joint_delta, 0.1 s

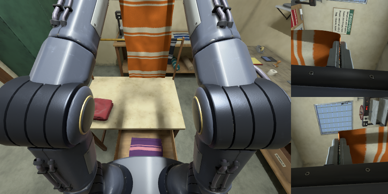R joints -69 35 -77 55 21 24 -94, 643 -101 1584, 100 7 -1, -1 0 -100, 2. L joints -67 34 -72 54 12 24 -89, 645 96 1583, 100 -7 -1, 1 0 100, 2. Torso joints 590. Base. Head 0 50. Camera 50 0 1599, 64 0 -77, 0 -100 0

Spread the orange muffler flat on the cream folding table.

R557515553504514464485498 L555518547504515465489499 B500500500 E500500
